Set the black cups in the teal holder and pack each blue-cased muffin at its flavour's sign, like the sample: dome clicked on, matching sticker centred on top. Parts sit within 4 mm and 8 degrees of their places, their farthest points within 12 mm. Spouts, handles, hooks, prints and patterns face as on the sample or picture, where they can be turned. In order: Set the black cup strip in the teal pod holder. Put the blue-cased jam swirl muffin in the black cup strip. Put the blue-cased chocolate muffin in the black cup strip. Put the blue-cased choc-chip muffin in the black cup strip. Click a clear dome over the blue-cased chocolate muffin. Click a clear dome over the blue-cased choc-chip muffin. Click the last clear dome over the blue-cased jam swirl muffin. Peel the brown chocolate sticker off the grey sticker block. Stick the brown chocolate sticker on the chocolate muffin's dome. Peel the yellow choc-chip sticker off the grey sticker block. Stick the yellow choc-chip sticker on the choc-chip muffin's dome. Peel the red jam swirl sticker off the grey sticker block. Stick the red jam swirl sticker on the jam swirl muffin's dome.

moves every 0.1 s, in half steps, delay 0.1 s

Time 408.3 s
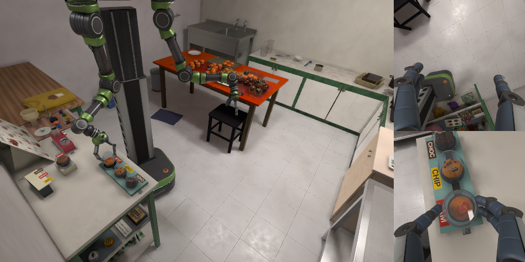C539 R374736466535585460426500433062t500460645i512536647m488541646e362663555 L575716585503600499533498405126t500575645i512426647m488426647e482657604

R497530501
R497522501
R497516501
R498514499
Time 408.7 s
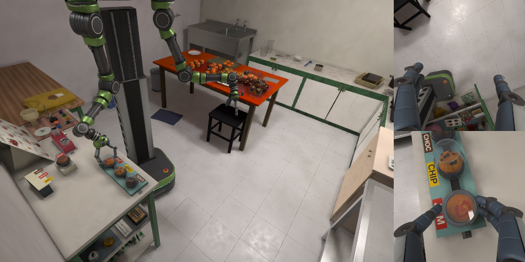C539 R373742466535585460426500433062t500459645i512536647m488541646e361663554 L575716585503600499533498405126t500575645i512426647m488426647e482657604

R498516499
R498520499
R498518499502500501500
hold
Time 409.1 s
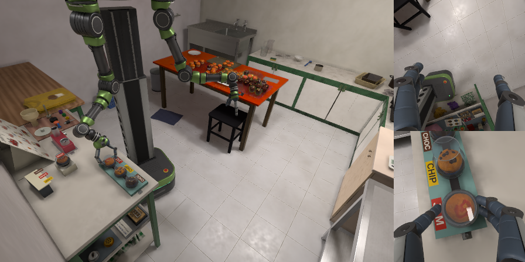C539 R373743466536584460426499433064t500459645i512537646m488541646e361663553 L575717585503600499533498405126t500575645i512426647m488426647e482657604

R499504502
R499496502
R499494502
hold
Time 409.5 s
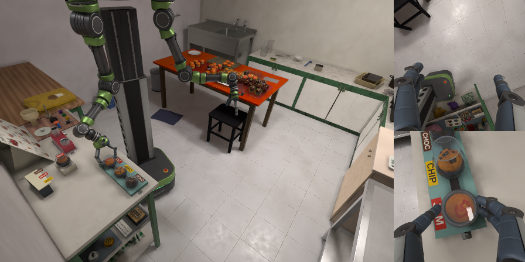C539 R373743466535585460426499433064t500459645i512537646m488541646e361663553 L575717585503600499533498405126t500575645i512426647m488426647e482657604

hold
hold
hold
Rt500504500i500498500m500496500
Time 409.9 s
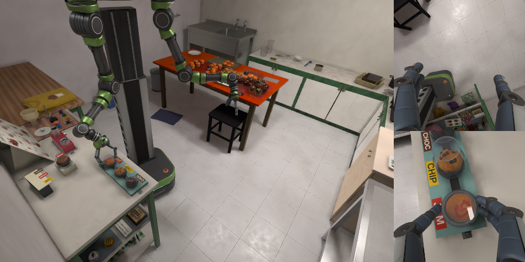C539 R373742466535585461426500433063t500459645i512537646m488542646e361663553 L575716585503600499533498405126t500575645i512426647m488426647e482658604

Rt500499500i500501500m500500501
Rt500498500i500502500m500502500
Rt500497500i500503500m500502500
Rt500496500i500504500m500504500
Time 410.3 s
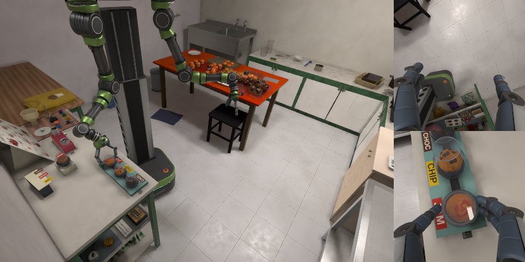C539 R373742466535585461426500433066t500457645i512538647m488543647e361663553 L575716585503600499533498405126t500575645i512426647m488426647e482657604

Rt500493500i500510500m500507500
Rt500490500i500513500m500509500
Ri500511500
hold
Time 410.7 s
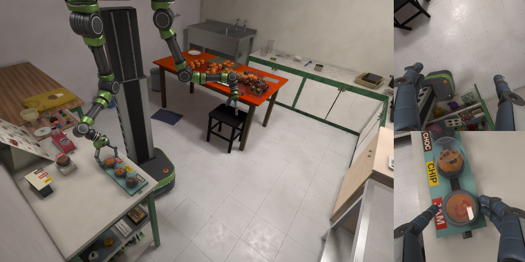C539 R373742466535585461426500433080t500451645i512546647m488549647e361663553 L575716585503600499533498405126t500575645i512426647m488426647e482657604

hold
hold
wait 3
R498482499t500509500i500492500m500492500
R498462499t500513500i500488500m500488500
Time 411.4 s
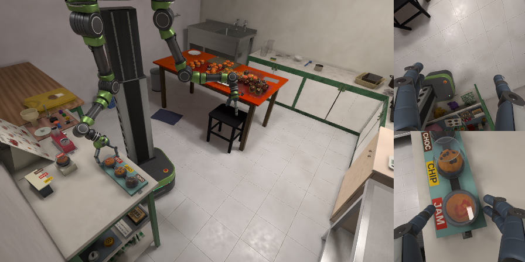C539 R373742466535585461426500433089t500446645i512552647m488553647e361663553 L575716585503600499533498405126t500575645i512426647m488426647e482657604

R494438498500504506500t500513500i500488500m500488500
R488424493499506515500t500512500i500488500m500488500
R468414476499512525500t500512500i500488500m500488500
R449410454499514533500t500512500i500488500m500488500
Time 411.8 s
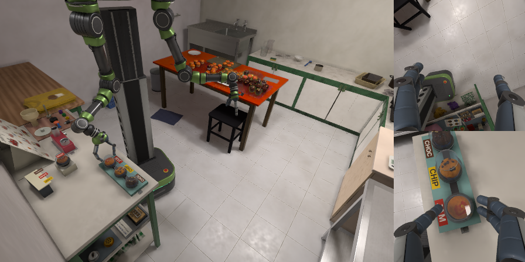C539 R372733465530586460425496435060t500461645i512538647m488539647e362662556 L575716585503600499533498405126t500575645i512426647m488426647e482657604

R427420431501514539500t500502500i500498500m500498500
R414436414500514540500t500509499i500493499m500493499
R404454400501512539500t500501500i500499500m500498500
R399466396502510537500t500509499i500492499m500492499
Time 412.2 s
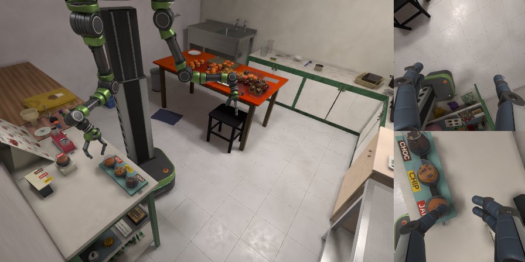C539 R361721455509591459422481440043t500471645i512530646m488531646e360663553 L575717585503600499533498405126t500575645i512426647m488426647e482657604

R396476394502506535500t500500501i500497500m500498500
R392482399502504535500t500506499i500495499m500496499
R386490408501500532500t500498501i500500501m500500501
R379494418502498530500
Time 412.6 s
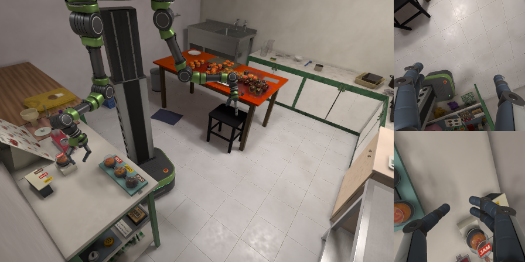C539 R345718438490591460425467443034t500475645i512525646m488526646e357664536 L575716585503600499533498405126t500575645i512426647m488426647e482657604

R371496434501494526500m500501501
R362496452502492524500
R356498480501488522500
R354500505500486519500
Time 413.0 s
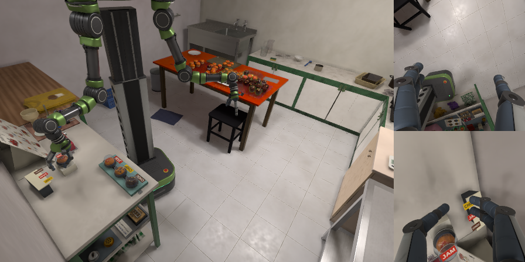C539 R327717428480589460432458440037t500473646i512527647m488527647e352662522 L575716585503600499533498405126t500575645i512426647m488426647e482657604

R356504533500484517500
R362510552499482515500
R377524564500478513500
R393540568500478511500
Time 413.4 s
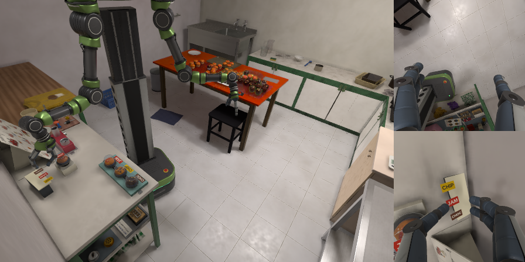C539 R301718431475587457443451434037t500472646i512527647m488527647e347661519 L575716585503600499533498405126t500575645i512426647m488426647e482657604

R423548555499480508500
R450548537500484506500
R475536521
hold
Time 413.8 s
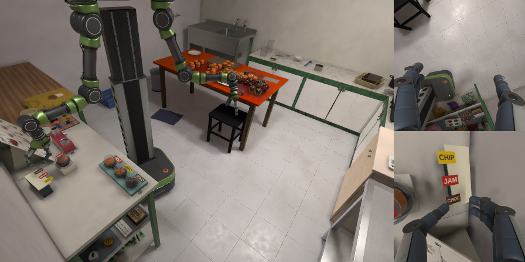C539 R289725439476586454452449429037t500472646i512527647m488527647e344661522 L575716585503600499533498405126t500575645i512426647m488426647e482657604

hold
hold
hold
R500516500
R499534496
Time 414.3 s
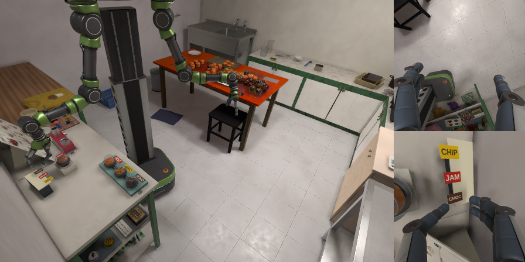C539 R289727440476586454453449428037t500472646i512527647m488527647e344661522 L575716585503600499533498405126t500575645i512426647m488426647e482657604

R498552493
R497556490500498500500
R495546490
R492528487
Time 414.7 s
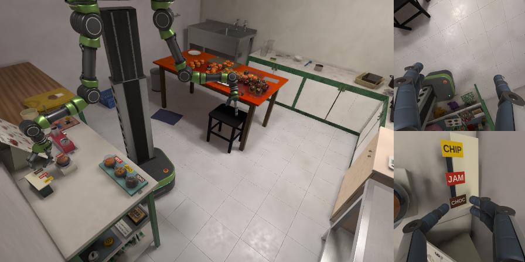C539 R289733439476586454453449428037t500472646i512527647m488527647e343660520 L575716585503600499533498405126t500575645i512426647m488426647e482657604

R490506486
R491492490
R494480494
R496476499
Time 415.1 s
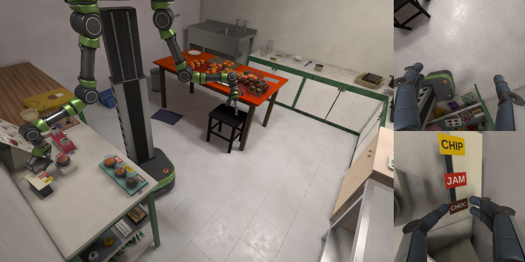C539 R287736437477586454454449428037t500472646i512527647m488527647e341660518 L575716585503600499533498405126t500575645i512426647m488426647e482657604

R498480499
hold
hold
hold
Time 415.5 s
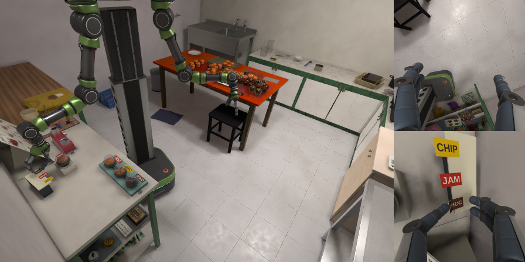C539 R287733436477586454454449428037t500472646i512527647m488527647e341660518 L575716585503600499533498405126t500575645i512426647m488426647e482657604

hold
R499502504t500506500i500494500m500494500
R500504506
R503506510t500506500i500494500m500494500
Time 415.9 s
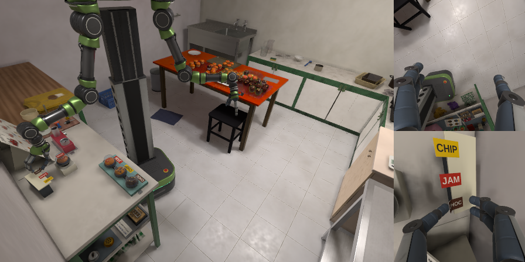C539 R287733436477586454454449428037t500472646i512527647m488527647e341660518 L575716585503600499533498405126t500575645i512426647m488426647e482657604

R503506510t500506500i500494500m500494500
R503504510t500506500i500494500m500494500
R503504510t500506500i500494500m500494500
R504504508t500506500i500494500m500494500
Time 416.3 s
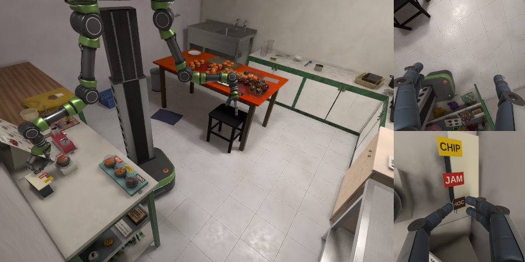C539 R288734437477586454454449428021t500481646i512518647m488519647e342660519 L575716585503600499533498405126t500575645i512426647m488426647e482657604

R504504508t500506500i500494500m500494500
R504504508t500506499i500494499m500494499
R504504508t500506499i500493499m500494499
Rt500506500i500494500m500494500
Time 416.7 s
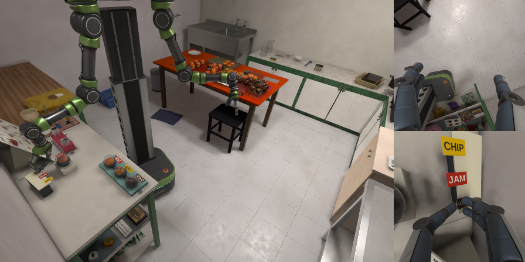C539 R288735438477586454454449428007t500488646i512512647m488512647e343660520 L575716585503600499533498405126t500575645i512426647m488426647e482657604

Rt500505500i500495500m500495500
Rt500504500i500496500m500495500
Rt500502499i500497499m500499499
Rt500503498i500497498
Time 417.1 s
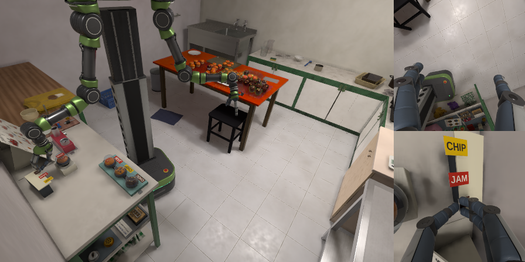C539 R289735439477586454454449428000t500492646i512507647m488507647e343660520 L575716585503600499533498405126t500575645i512426647m488426647e482657604

Ri500498498
Rm500499499
hold
R497494501
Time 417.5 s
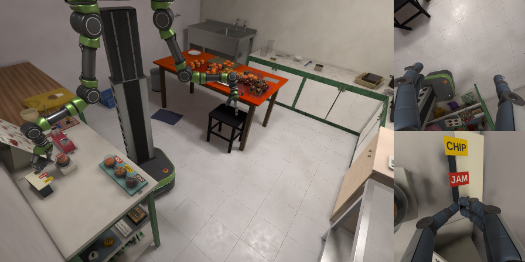C539 R289736439477586454454449428000t500492645i512507647m488507646e343660520 L575716585503600499533498405126t500575645i512426647m488426647e482657604

R496488499
R495480496
R492474493
R491468490
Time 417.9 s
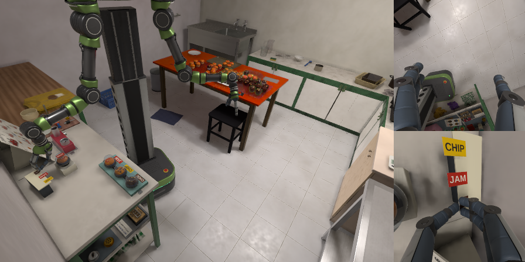C539 R288734439477586454454449428000t500492645i512507646m488507646e343660520 L575716585503600499533498405126t500575645i512426647m488426647e482657604

R491464488
R495458490
R504450495
R526442499498502499500
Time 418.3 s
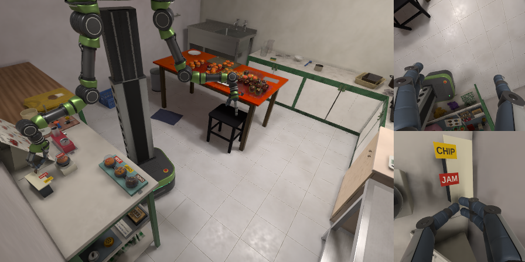C539 R287729437477586454454449428000t500492645i512507646m488508646e342660519 L575716585503600499533498405126t500575645i512426647m488426647e482657604

R561442501
R598452499497504501500
R626470499
R641486498497504501500
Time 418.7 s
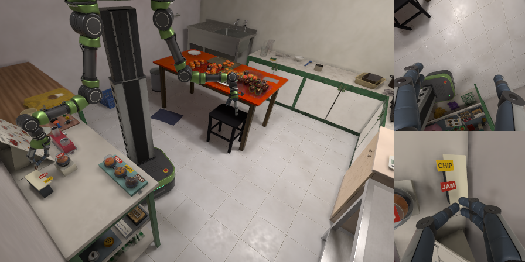C539 R295720436476585454453448429000t500492645i512507646m488508646e346661522 L575716585503600499533498405126t500575645i512426647m488426647e482657604

R647496498
R650498497497504501500
R650500497
R649500499498504499500
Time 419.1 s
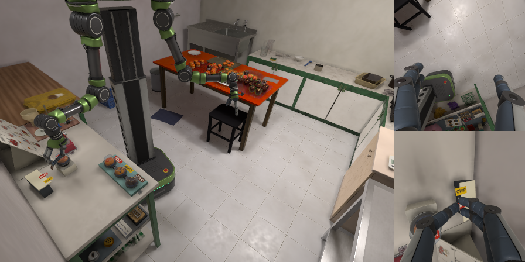C539 R315718436474585454452447430000t500492645i512507646m488508646e354663530 L575716585503600499533498405126t500575645i512426647m488426647e482657604

R649500499498502499500
R649500499498502499500
R650500497498502499500
R650500497496504499500
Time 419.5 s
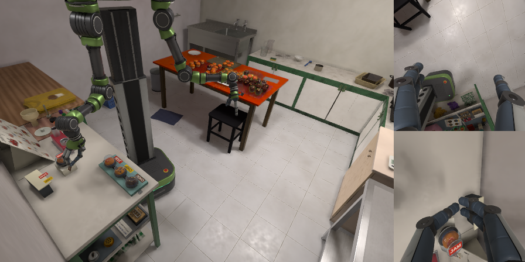C539 R342718435472584453451446431000t500492645i512507646m488508646e357664535 L575716585503600499533498405126t500575645i512426647m488426647e482657604

R650500497
R649500499498502499500
R650500497498502499500
R649500499497502501500
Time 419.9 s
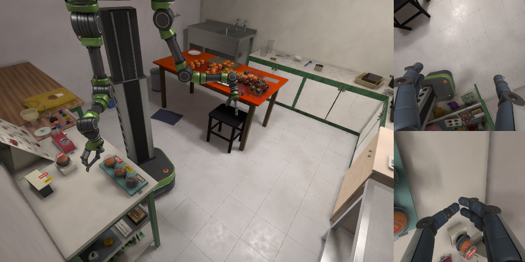C539 R366718434471583453450445433000t500492645i512507646m488508646e359664534 L575716585503600499533498405126t500575645i512426647m488426647e482657604

R650500497498504499500
R650498497498504499500
R650498497
R646502497498502499500
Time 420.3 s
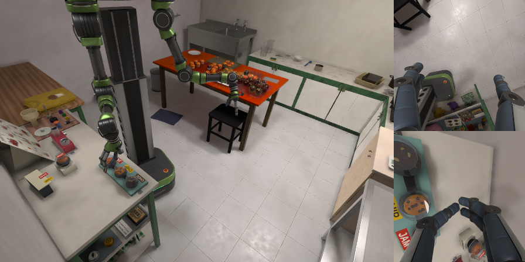C539 R390719434469582453449444435000t500492645i512507646m488508646e363663528 L575716585503600499533498405126t500575645i512426647m488426647e482658604

R639506497498502499500
R615514499
R583528500500502500500
R546530502
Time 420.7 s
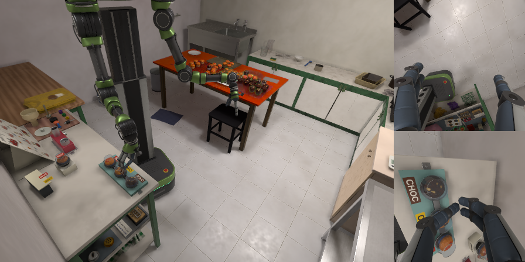C539 R412719433468582452449442436000t500492645i512507646m488508646e372660520 L575717585503600499533498405126t500575645i512426647m488426647e482658604

R519522500
R504510499
hold
hold
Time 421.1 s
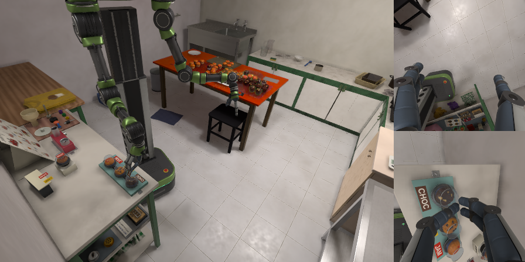C539 R418723433467582453448442437000t500492645i512507646m488508646e375659517 L575717585503600499533498405126t500575645i512426647m488426647e482658604

R497500501
R497502501
R497512501498500499500
R495524502
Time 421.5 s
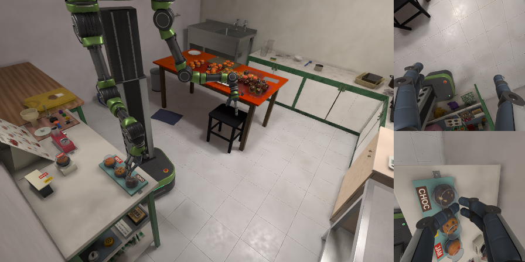C539 R418724433468582453448443436000t500492645i512507646m488508646e375659517 L575717585503600499533498405126t500575645i512426647m488426647e482658604

R495532502501502496500
R495532502504502495500
R494528500510502489500
R494522498519500483500
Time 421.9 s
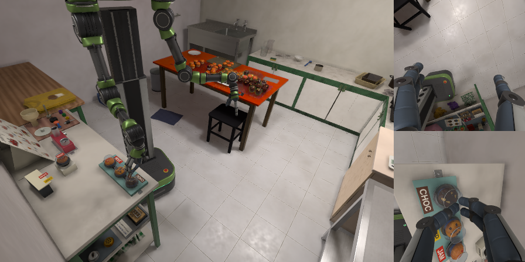C539 R418729433468583454447444436000t500492645i512507646m488508646e375659517 L575716585503600499533498405126t500575645i512426647m488426647e482658604

R493516495528500476500
R493510495534500472500
R492508493537500469500
R492506493537500469500
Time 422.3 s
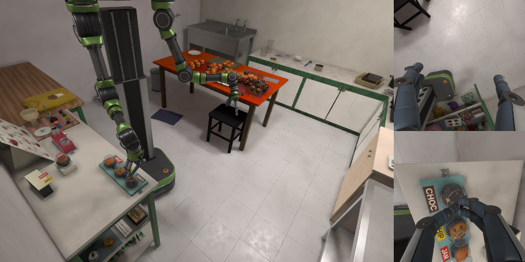C539 R418731433477590464442458431000t500492645i512507646m488508646e375658513 L575717585503600499533498405126t500575645i512426647m488426647e482658604

R492504493537500469500
R493502495536500470500
R493500495533500474500
R493500495527500478500
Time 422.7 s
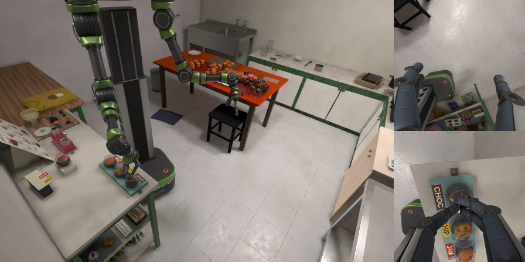C539 R417733432493598483437483424000t500492645i512507646m488508646e374655505 L575716585503600499533498405126t500575645i512426647m488426647e482658604

R494500498519500483500
R496502499i500499500m500497499
R497502501506500496500
R497504501
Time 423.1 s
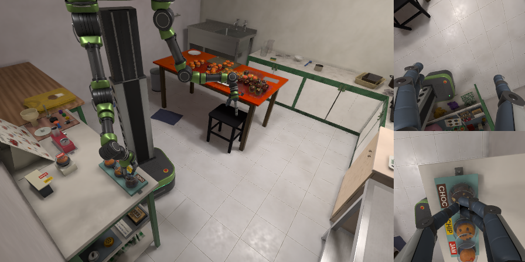C539 R417733432504600496436499423000t500492645i512507646m488508646e374652499 L575716585503600499533498405126t500575645i512426647m488426647e482658604

R497506501
R497510501
hold
hold
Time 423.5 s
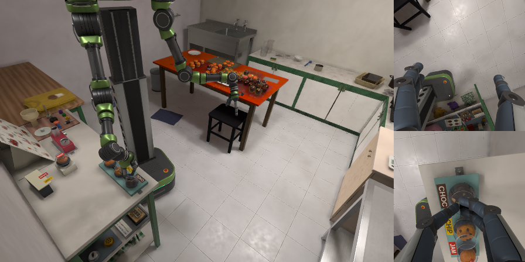C539 R417734432504600497436500423000t500493645i512507647m488507646e374652497 L575716585503600499533498405126t500575645i512426647m488426647e482658604

hold
hold
R498500499
hold
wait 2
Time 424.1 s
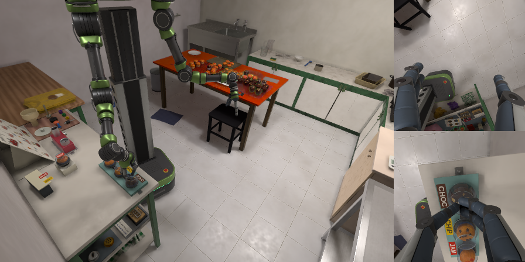C539 R417734432504600497436500423000t500492645i512507646m488507646e374651497 L575717585503600499533498405126t500575645i512426647m488426647e482658604

hold
hold
hold
hold
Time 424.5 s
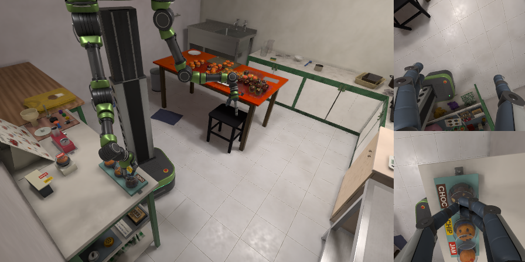C539 R417734432504600497436500423000t500492645i512507647m488507646e374652497 L575716585503600499533498405126t500575645i512426647m488426647e482658604

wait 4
Rm500499500
Rt500501500
Rt500499500i500501500m500501500
Rt500498500i500502500m500502500
R497500501t500496500i500504500m500504500
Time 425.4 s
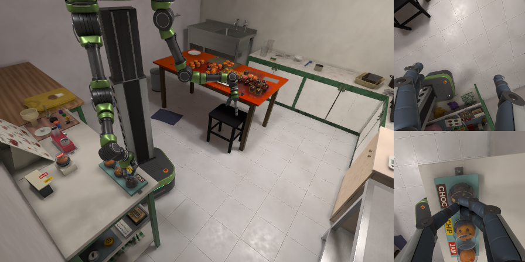C539 R417734432504600497436500423000t500492645i512507647m488507646e374652497 L575716585503600499533498405126t500575645i512426647m488426647e482658604

Rt500495500i500505500m500505500
Rt500487500i500512500m500514500
Rt500483500i500513500m500514501
Rt500484500
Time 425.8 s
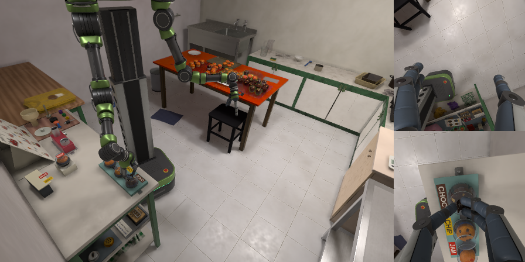C539 R417734432504600497436500423009t500486645i512512646m488512646e374652497 L575716585503600499533498405126t500575645i512426647m488426647e482658604

Rt500488499
Rm500504500
Rt500502500
Rt500506501m500502500
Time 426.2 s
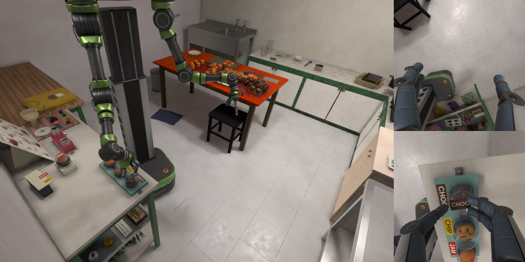C539 R417734432504600497436500423036t500470645i512523647m488522646e374652497 L575716585503600499533498405126t500575645i512426647m488426647e482658604

hold
Rm500501501
hold
Rt500501500
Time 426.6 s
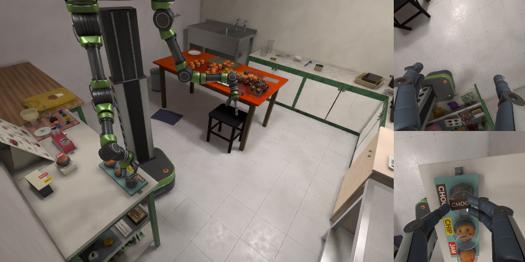C539 R417734432504600497436500423031t500475646i512523647m488523646e374652497 L575716585503600499533498405126t500575645i512426647m488426647e482658604

R497492501
R496478501497498501500
R481462495492494505500m500500501
R452450485483488513500m500499500
R423448472474482518500
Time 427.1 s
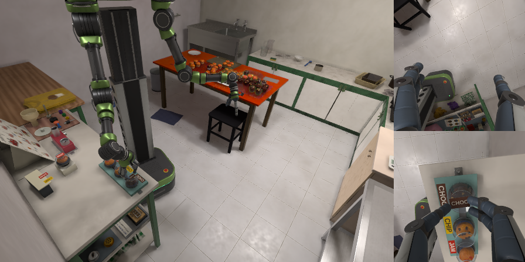C539 R416731431503600495437498423031t500476646i512523647m488524647e374652498 L575716585503600499533498405126t500575645i512426647m488426647e482658604

R397456461468478523500
R381468453464474523500
R373478450463474525500
R370484449461474524500
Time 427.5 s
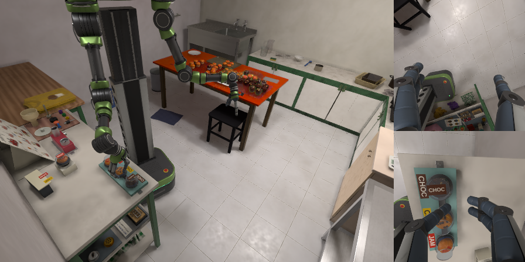C539 R403724426494598480447480418030t500476646i512523647m488523647e370656504 L575716585503600499533498405126t500575645i512426647m488426647e482658604

R370490449460474522500
R369494451460474522500
R373496452459474519500
R385498459464478517500
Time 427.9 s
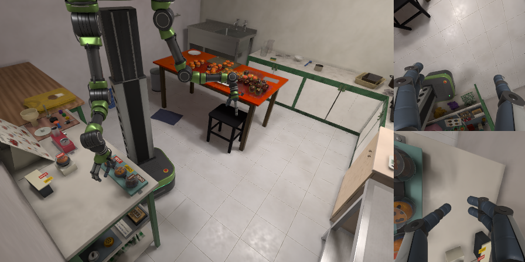C539 R382722417487590458462457418030t500476646i512523647m488523647e364658510 L575716585503600499533498405126t500575645i512426647m488426647e482658604

R408498467470482513500
R436498477480488510500
R462500486
hold
